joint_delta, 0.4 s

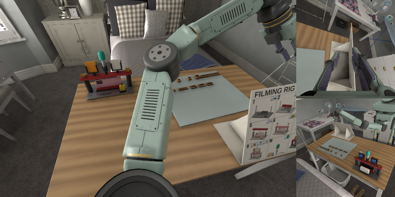R joints 16 109 74 61 51 74 -4, 533 -602 325, -38 -64 -67, -87 -1 49, 36. Torso joints 600. Base. Head -12 46. Camera 234 -15 531, 68 -14 -72, -20 -98 0

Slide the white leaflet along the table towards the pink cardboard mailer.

R501500500499500501501500 B459553499
